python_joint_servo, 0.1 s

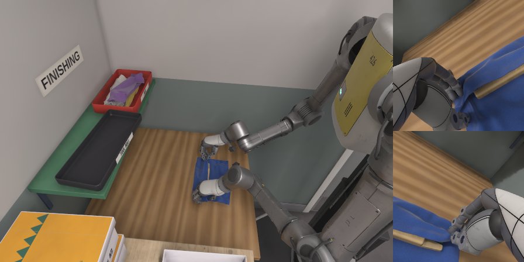R joints 5 15 -45 87 -18 -49 57, 532 -96 39, 9 8 -99, 99 5 9, 0, tips 18 49 132, 27 59 136, 6 54 133, -12 52 132. L joints 2 17 -52 90 -25 -62 78, 468 108 17, 2 -6 -100, -97 -23 -1, 31, tips 15 -29 134, 24 -76 135, 6 -78 135, -12 -76 131. Torso joints 938. Base. Camera 363 647 885, 22 -71 -66, -94 -33 4
right.servo_j([0.087, 0.255, -0.778, 1.521, -0.317, -0.851, 0.997])
right.gripper.move(0.000)
right.move_thumb(0.018, 0.049, 0.132)
right.move_index(0.027, 0.059, 0.136)
right.move_middle(0.006, 0.054, 0.133)
right.move_ring(-0.012, 0.052, 0.132)
left.servo_j([0.029, 0.289, -0.901, 1.564, -0.433, -1.075, 1.362])
left.gripper.move(0.031)
left.move_thumb(0.015, -0.029, 0.134)
left.move_index(0.024, -0.076, 0.135)
left.move_middle(0.006, -0.078, 0.135)
left.move_ring(-0.012, -0.076, 0.131)
torso.move(0.938)
base.move(0.000, 0.000, 0.000)

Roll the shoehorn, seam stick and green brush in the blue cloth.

right.move_thumb(0.019, 0.063, 0.126)
right.move_index(0.023, 0.045, 0.131)
right.move_middle(0.006, 0.053, 0.132)
left.servo_j([0.025, 0.290, -0.900, 1.563, -0.441, -1.065, 1.368])
left.gripper.move(0.027)
left.move_thumb(0.016, -0.030, 0.134)
left.move_index(0.025, -0.072, 0.135)
left.move_middle(0.007, -0.074, 0.135)
left.move_ring(-0.012, -0.072, 0.131)
